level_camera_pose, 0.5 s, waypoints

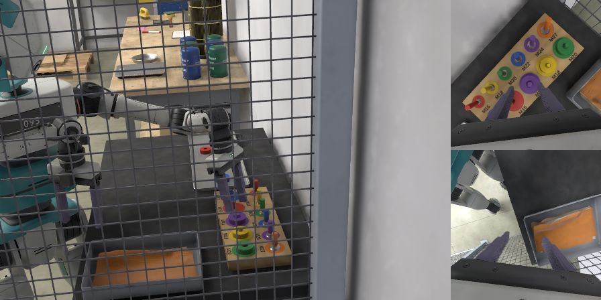R -413 768 1347, 0 100 0, 94 0 -33, 90. L -6 824 1507, 18 98 -11, -53 0 -85, 64. Base. Camera 1756, -2 40 92, 100 5 0
R397692587500600500594500467090 L498706627518598489447500415064 B500500500

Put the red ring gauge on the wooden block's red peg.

L491704665520598494471500404064
